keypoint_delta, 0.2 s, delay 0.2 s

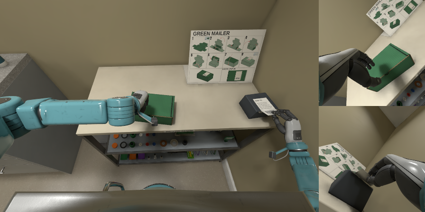R 540 533 333, -3 35 94, -1 -94 35, 0, tips 15 43 123, 21 53 125, 4 55 125. L -66 468 318, 2 99 13, -13 13 -98, 42, tips 15 -18 125, 21 -75 125, 4 -75 125. Base. Head 0 54. Camera 623, 0 81 58, 100 0 0

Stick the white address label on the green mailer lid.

R500446484501503499501495502t501512495i499492497m501496498 L500500499499500496501499505t500500500i500500500m500500500 B500500500
